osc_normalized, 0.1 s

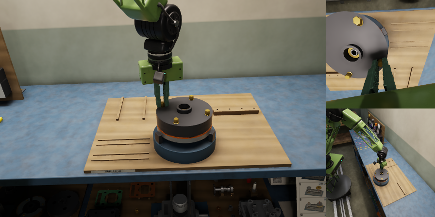R 799 -50 127, 0 0 -100, -71 71 0, 11. Base. Camera 218 -441 538, 71 48 -51, 54 -84 -4

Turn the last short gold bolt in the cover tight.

[0.000, 0.000, 0.000, 0.000, 0.000, -0.249, 0.82, 0.000, 0.000, 0.000]
